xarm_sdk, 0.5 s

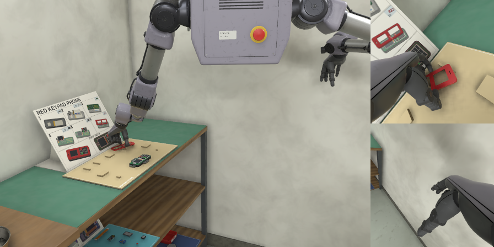R 456 -444 344, 0 0 -100, 100 0 0, 96, tips 15 -12 123, 26 105 124, 5 106 125, -16 106 122, -40 102 103. L 500 519 16, -2 -13 -99, -70 -71 11, 31, tips 15 -15 109, 24 -77 110, 5 -44 74, -11 -40 66, -27 -38 59. Base. Camera -1131 97 648, 95 6 -30, 6 -100 -2
right.set_servo_cartesian([456.4, -444.1, 344.3, -180.0, 0.0, 90.0])
right.set_gripper_position(850)
right.move_thumb(15.0, -12.0, 123.1)
right.move_index(25.9, 105.4, 124.4)
right.move_middle(5.0, 106.3, 125.3)
right.move_ring(-16.1, 106.2, 121.7)
right.move_little(-39.7, 102.0, 103.2)
left.set_servo_cartesian([500.3, 519.0, 15.9, 173.8, -4.1, -44.3])
left.set_gripper_position(272)
left.move_thumb(15.2, -14.7, 108.7)
left.move_index(23.7, -77.5, 110.2)
left.move_middle(5.0, -43.5, 73.8)
left.move_ring(-11.3, -39.7, 65.7)
left.move_little(-27.1, -37.7, 59.2)
base.move(0.0, 0.0, 0.0)

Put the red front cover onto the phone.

right.set_servo_cartesian([456.4, -444.1, 344.4, -180.0, 0.0, 90.0])
left.set_servo_cartesian([500.5, 518.8, 15.8, 173.9, -4.1, -44.3])
left.set_gripper_position(112)
left.move_thumb(16.1, -20.1, 107.8)
left.move_index(23.4, -71.4, 108.4)
left.move_middle(5.0, -43.5, 71.3)
left.move_ring(-11.3, -40.2, 63.2)
left.move_little(-27.1, -37.7, 57.2)
